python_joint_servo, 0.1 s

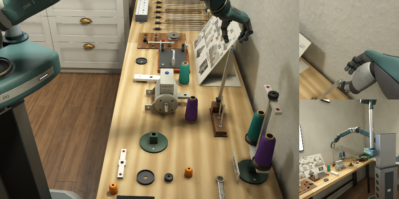R joints -49 54 55 28 13, 557 602 343, -3 17 -98, 78 62 8, 32, tips 15 23 125, 24 70 125, 7 70 125. Torso joints 762. Base. Camera 917 -400 848, -46 65 -60, 81 58 0
arm.servo_j([-0.852, 0.939, 0.963, 0.496, 0.231])
arm.gripper.move(0.032)
arm.move_thumb(0.015, 0.023, 0.125)
arm.move_index(0.024, 0.070, 0.125)
arm.move_middle(0.007, 0.070, 0.125)
torso.move(0.762)
base.move(0.000, 0.000, 0.000)

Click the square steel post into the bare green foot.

arm.servo_j([-0.852, 0.948, 0.973, 0.474, 0.232])
arm.move_thumb(0.016, 0.023, 0.125)
